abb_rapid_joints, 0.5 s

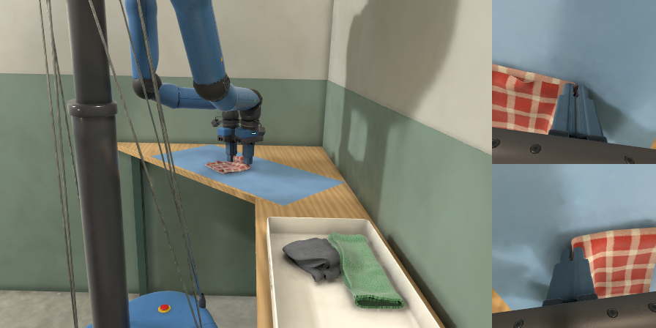R joints -44 18 64 3 -81 -59, 406 116 834, -1 5 -100, -98 -22 0, 3. L joints 4 -7 92 3 -84 -82, 387 226 815, 1 -5 -100, 98 21 0, 5. Torso joints 805. Base. Camera -195 -1195 1241, 40 87 -28, 91 -41 2
T_ROB_R: MoveAbsJ [-44.3,18.5,63.6,2.6,-80.7,-58.5], vmax, fine, tool0;
T_ROB_R: g_MoveTo 2.7;
T_ROB_L: MoveAbsJ [4.2,-7.0,91.6,3.2,-84.2,-82.4], vmax, fine, tool0;
T_ROB_L: g_MoveTo 4.8;
Set_torso [805.3];
Set_base [0.0,0.0,0.0];

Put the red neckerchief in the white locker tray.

T_ROB_R: MoveAbsJ [-45.2,15.1,74.4,2.5,-87.9,-57.3], vmax, fine, tool0;
T_ROB_R: g_MoveTo 0.0;
T_ROB_L: MoveAbsJ [3.7,-10.7,103.1,3.1,-92.0,-81.5], vmax, fine, tool0;
T_ROB_L: g_MoveTo 0.0;
